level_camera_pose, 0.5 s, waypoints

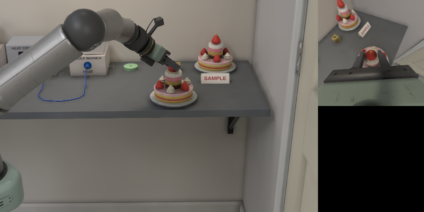R 36 607 1585, 64 65 41, 55 0 -84, 41. Camera 733, 0 43 90, 100 1 0
R509652646564565541555500416041

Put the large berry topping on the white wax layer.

R501642628556574537556499417041
